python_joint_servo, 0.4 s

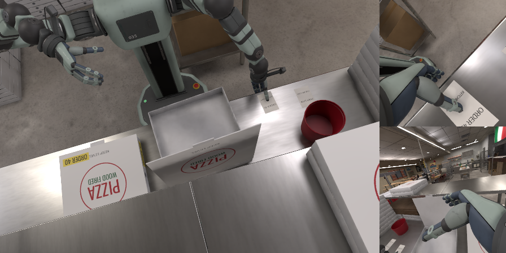R joints 145 56 91 109 51 -15 18, 451 -98 1410, 15 89 -44, 99 -12 10, 81, tips 13 -10 103, 18 89 104, 3 90 105, -11 90 102. L joints 129 10 -29 107 -11 -21 159, 438 422 902, 59 8 -80, 81 -5 59, 77, tips 13 7 104, 18 -82 106, 3 -82 105, -10 -81 102. Torso joints 760. Camera 985 106 2057, -40 -2 -92, 25 96 -13
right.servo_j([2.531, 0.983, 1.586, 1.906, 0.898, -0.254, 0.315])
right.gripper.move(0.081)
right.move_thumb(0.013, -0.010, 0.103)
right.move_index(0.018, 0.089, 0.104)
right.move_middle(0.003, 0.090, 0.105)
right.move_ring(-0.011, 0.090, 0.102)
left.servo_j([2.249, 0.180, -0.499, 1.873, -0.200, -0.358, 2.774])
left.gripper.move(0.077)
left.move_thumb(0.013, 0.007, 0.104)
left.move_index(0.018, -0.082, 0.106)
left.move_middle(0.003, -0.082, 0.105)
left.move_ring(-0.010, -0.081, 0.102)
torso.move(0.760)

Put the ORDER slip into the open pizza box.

right.servo_j([2.531, 0.982, 1.585, 1.903, 0.898, -0.255, 0.313])
left.servo_j([2.309, 0.270, -0.558, 2.041, -0.265, -0.152, 2.642])
left.move_thumb(0.012, 0.005, 0.105)
left.move_index(0.018, -0.084, 0.105)
left.move_middle(0.003, -0.084, 0.105)
left.move_ring(-0.010, -0.085, 0.102)
